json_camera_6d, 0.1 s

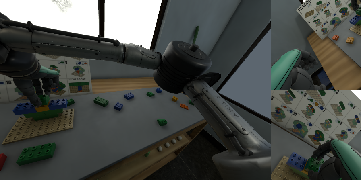R -311 25 298, -22 83 52, -38 -56 74, 26, tips 15 24 124, 23 64 126, 6 65 125, -10 43 56, -22 42 51. L -492 72 -50, -18 84 52, 36 55 -76, 53, tips 15 -13 125, 21 -81 125, 4 -81 126, -12 -82 122, -27 -84 109. Base. Head -28 12. Camera 341, 18 -83 -52
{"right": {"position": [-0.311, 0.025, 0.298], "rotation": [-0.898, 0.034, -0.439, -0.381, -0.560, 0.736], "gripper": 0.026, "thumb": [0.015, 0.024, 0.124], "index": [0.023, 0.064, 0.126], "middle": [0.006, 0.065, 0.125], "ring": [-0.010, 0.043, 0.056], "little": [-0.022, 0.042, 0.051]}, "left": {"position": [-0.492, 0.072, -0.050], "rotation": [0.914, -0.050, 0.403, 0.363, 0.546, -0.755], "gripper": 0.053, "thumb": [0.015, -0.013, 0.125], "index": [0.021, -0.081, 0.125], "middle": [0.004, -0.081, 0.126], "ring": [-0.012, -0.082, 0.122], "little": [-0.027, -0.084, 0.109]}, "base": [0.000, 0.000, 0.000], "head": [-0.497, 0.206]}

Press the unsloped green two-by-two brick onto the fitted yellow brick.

{"right": {"position": [-0.312, 0.028, 0.299], "rotation": [-0.898, 0.035, -0.438, -0.381, -0.560, 0.736], "gripper": 0.011, "thumb": [0.019, 0.049, 0.117], "index": [0.022, 0.049, 0.121], "middle": [0.006, 0.056, 0.121], "ring": [-0.010, 0.044, 0.055], "little": [-0.021, 0.041, 0.052]}, "left": {"position": [-0.492, 0.072, -0.051], "rotation": [0.914, -0.050, 0.403, 0.362, 0.547, -0.755], "gripper": 0.053, "thumb": [0.015, -0.013, 0.125], "index": [0.021, -0.082, 0.126], "middle": [0.004, -0.081, 0.126], "ring": [-0.012, -0.082, 0.122], "little": [-0.027, -0.084, 0.109]}, "base": [0.000, 0.000, 0.000], "head": [-0.496, 0.206]}
